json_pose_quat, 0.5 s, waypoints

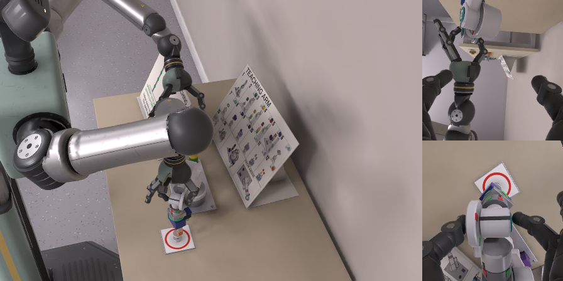R 386 -157 203, 0 -10 -100, -86 51 -5, 48, tips 0 -35 144, 23 79 145, 0 31 146, -23 90 140. L 467 64 320, -2 -88 -47, 100 -2 0, 94, tips 0 57 145, 23 -102 129, 0 -55 147, -23 -100 132. Base. Camera 170 -1122 1432, 22 67 -71, 96 -28 3
{"right": {"position": [0.386, -0.157, 0.203], "rotation": [0.026, 0.492, -0.869, 0.042], "gripper": 0.048, "thumb": [0.000, -0.035, 0.144], "index": [0.023, 0.079, 0.145], "middle": [0.000, 0.031, 0.146], "ring": [-0.023, 0.090, 0.140]}, "left": {"position": [0.467, 0.064, 0.320], "rotation": [0.361, 0.613, 0.598, -0.369], "gripper": 0.094, "thumb": [0.000, 0.057, 0.145], "index": [0.023, -0.102, 0.129], "middle": [0.000, -0.055, 0.147], "ring": [-0.023, -0.100, 0.132]}, "base": [0.000, 0.000, 0.000]}

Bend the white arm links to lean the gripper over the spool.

{"right": {"position": [0.386, -0.157, 0.204], "rotation": [0.028, 0.492, -0.869, 0.040], "gripper": 0.062, "thumb": [0.000, -0.040, 0.145], "index": [0.023, 0.101, 0.130], "middle": [0.000, 0.040, 0.147], "ring": [-0.023, 0.102, 0.129]}, "left": {"position": [0.466, 0.063, 0.320], "rotation": [0.363, 0.609, 0.603, -0.366], "ring": [-0.023, -0.104, 0.129]}}
